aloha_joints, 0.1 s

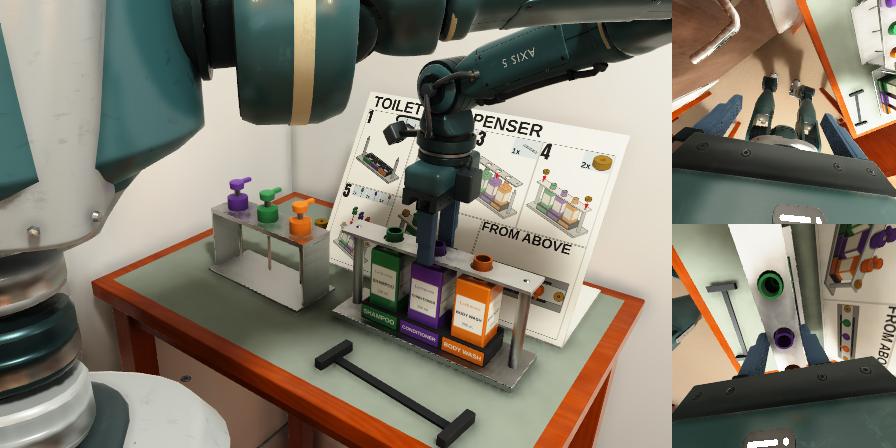R joints 44 97 -72 125 -103 64 -12, 282 -411 902, 1 0 -100, 71 -70 1, 44. L joints 167 9 -138 129 -20 50 -126, 279 73 1136, 0 0 -100, 0 -100 0, 110. Torso joints 452. Base. Camera -393 -184 1257, 90 -13 -42, -13 -99 1
[2.919, 0.160, -2.403, 2.245, -0.354, 0.866, -2.194, 1.00, 0.767, 1.686, -1.260, 2.190, -1.805, 1.118, -0.217, 0.40, 0.452, 0.000, 0.000, 0.000]

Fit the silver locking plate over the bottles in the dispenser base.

[2.919, 0.160, -2.403, 2.246, -0.354, 0.866, -2.194, 1.00, 0.759, 1.678, -1.267, 2.182, -1.816, 1.108, -0.215, 0.34, 0.452, 0.000, 0.000, 0.000]
